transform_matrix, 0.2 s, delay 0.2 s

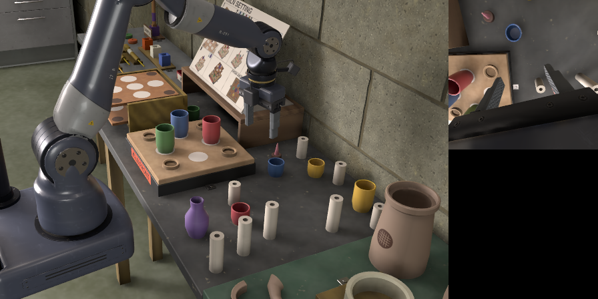R 534 -29 173, 8 3 -100, 14 -99 -1, 74. Base. Camera -187 -949 760, 48 72 -49, 84 -54 3
matrix: 0.986 0.143 0.084 0.534 0.142 -0.990 0.026 -0.029 0.087 -0.014 -0.996 0.173; gripper: 0.074
base: 0.000 0.000 0.000

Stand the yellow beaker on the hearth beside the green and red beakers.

matrix: 0.969 0.210 0.129 0.598 0.207 -0.978 0.035 -0.110 0.133 -0.007 -0.991 0.163
